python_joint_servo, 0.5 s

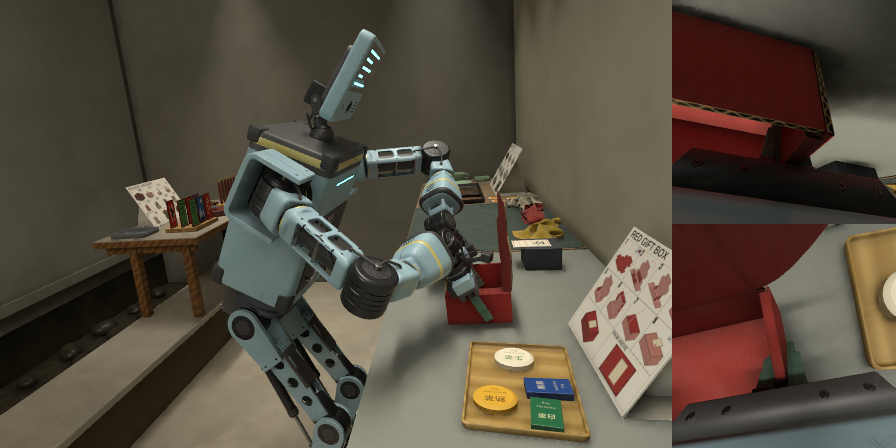R joints 81 33 -78 110 33 -83 71, 525 -114 31, 50 2 -87, 6 -100 1, 9. L joints 118 25 -125 113 -134 65 -70, 505 120 29, 50 3 -87, -7 100 0, 10. Torso joints 421. Base. Camera 536 -1250 546, -31 93 -22, 95 29 -11
right.servo_j([1.419, 0.568, -1.369, 1.911, 0.571, -1.441, 1.238])
right.gripper.move(0.009)
left.servo_j([2.066, 0.440, -2.175, 1.969, -2.347, 1.128, -1.221])
left.gripper.move(0.010)
torso.move(0.421)
base.move(0.000, 0.000, 0.000)

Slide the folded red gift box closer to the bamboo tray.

right.servo_j([1.381, 0.548, -1.385, 1.871, 0.527, -1.394, 1.241])
right.gripper.move(0.035)
left.servo_j([2.021, 0.436, -2.194, 1.937, -2.391, 1.115, -1.206])
left.gripper.move(0.035)
